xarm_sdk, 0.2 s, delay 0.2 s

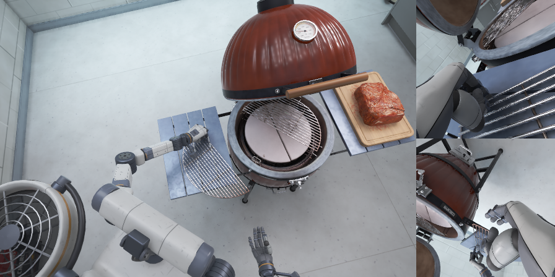R 287 -260 937, 80 59 9, 6 6 -100, 41, tips 21 44 80, 21 100 125, 4 99 125, -13 101 122, -38 122 87. L 564 217 849, 31 -9 -95, -91 25 -32, 0, tips 21 -44 80, 17 -52 126, 6 -44 74, -10 -40 66, -22 -38 60. Camera 144 -170 2108, 30 27 -91, 53 -84 -7
right.set_servo_cartesian([287.5, -260.3, 937.2, -85.0, 0.6, -53.8])
right.set_gripper_position(364)
right.move_thumb(20.9, 43.7, 80.4)
right.move_index(20.9, 100.1, 125.2)
right.move_middle(4.2, 99.5, 125.3)
right.move_ring(-12.6, 100.5, 121.6)
right.move_little(-38.3, 121.8, 86.5)
left.set_servo_cartesian([564.5, 216.9, 848.9, -161.1, 0.0, -105.6])
left.set_gripper_position(0)
left.move_thumb(20.9, -43.9, 80.3)
left.move_index(16.5, -51.6, 125.7)
left.move_middle(6.1, -43.7, 74.3)
left.move_ring(-10.1, -40.1, 66.1)
left.move_little(-22.2, -38.5, 59.7)

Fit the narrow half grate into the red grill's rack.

right.set_servo_cartesian([287.4, -260.2, 937.3, -85.0, 0.6, -53.8])
right.set_gripper_position(362)
right.move_thumb(20.9, 43.8, 80.3)
right.move_index(20.9, 100.3, 125.2)
right.move_middle(4.2, 99.2, 125.0)
right.move_ring(-12.6, 99.9, 121.6)
right.move_little(-38.2, 121.8, 86.6)
left.set_servo_cartesian([527.7, 235.2, 847.3, -161.4, 0.0, -105.6])
left.move_thumb(20.9, -44.0, 80.2)
left.move_index(17.8, -42.1, 122.2)
left.move_middle(5.9, -43.6, 73.9)
left.move_ring(-10.1, -40.1, 66.6)
left.move_little(-22.0, -38.3, 60.4)
